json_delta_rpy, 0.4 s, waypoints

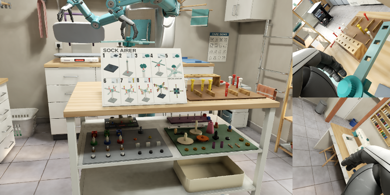R 389 -551 1311, 0 0 -100, 100 0 0, 96, tips 15 -12 123, 21 106 124, 4 106 125. L 433 155 1194, 0 -1 -100, 62 -79 0, 48, tips 16 -15 124, 24 -78 125, 6 -78 125. Base. Camera 1560 1115 1208, -78 -56 -27, -59 81 2

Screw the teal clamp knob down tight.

{"left": {"position": {"x": 0.2, "y": 0.9, "z": -1.1}, "rotation": {"roll": 0.1, "pitch": 0.4, "yaw": 19.7}, "thumb": {"thumb_x": 0.1, "thumb_y": 0.2, "thumb_z": 0.0}, "index": {"index_x": -0.1, "index_y": 0.4, "index_z": 0.0}, "middle": {"middle_x": 0.0, "middle_y": -0.1, "middle_z": 0.0}}}
